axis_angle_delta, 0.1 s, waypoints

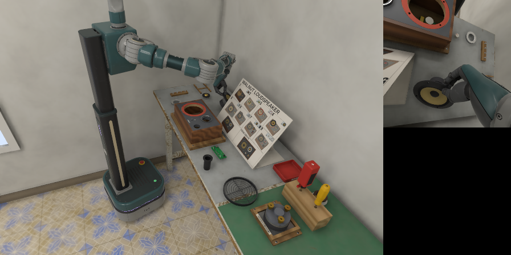R 571 -265 111, 37 -31 -88, -67 57 -48, 0, tips 15 42 124, 24 53 125, 6 55 126, -10 43 56, -22 42 51. Base. Camera -392 -1242 898, 47 63 -62, 82 -57 3

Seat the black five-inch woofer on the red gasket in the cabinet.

position: 0.7 -0.7 0.2; rotation: -0.78 0.60 -0.18 0.3; thumb: 0.6 4.2 -2.7; index: -0.5 -2.1 -1.2; middle: -0.2 -2.6 -1.7; ring: 0.0 -0.1 0.0; little: 0.0 0.0 0.0
base: -0.1 0.0 0.0
